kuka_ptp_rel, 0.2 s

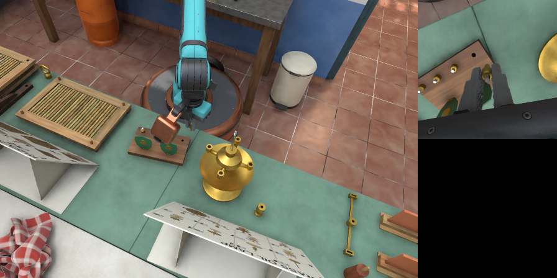R joints -22 -7 115 0 72 33, 534 191 125, 0 0 -100, 19 98 0, 13. Camera 1095 395 890, -56 -14 -81, -34 94 8

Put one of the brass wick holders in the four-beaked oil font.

PTP_REL {A1 -2.86, A2 0.54, A3 -4.88, A4 -0.23, A5 4.28, A6 0.83}
GRIP(0.2)
